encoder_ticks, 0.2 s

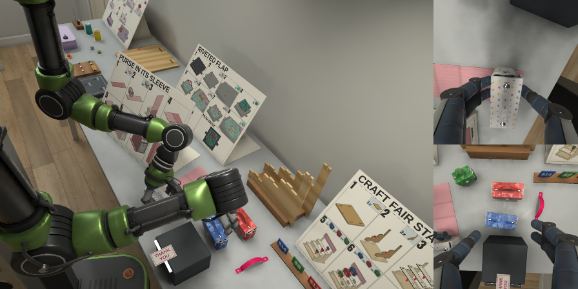R joints -8 -1 106 43 -105 73, 463 -82 1008, 23 12 -96, 52 -86 2, 85, tips 0 -51 146, 12 50 147, -12 50 147. L joints -22 -10 99 35 -108 63, 316 58 903, 1 -1 -100, -81 -58 0, 42, tips 0 29 146, 12 -29 147, -12 -29 147. Torso joints 807. Base. Camera 325 -553 1725, 17 71 -69, 98 -15 9
1957,2034,3258,2535,856,2875,85,0,-51,146,12,50,147,-12,50,147,1793,1933,3170,2451,822,2765,42,0,29,146,12,-29,147,-12,-29,147,807,0,0,2048

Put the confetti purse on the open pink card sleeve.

1956,2033,3258,2535,856,2875,85,0,-52,146,12,51,147,-12,51,147,1796,1926,3191,2456,816,2766,57,0,41,146,12,-40,147,-12,-40,147,807,0,0,2048
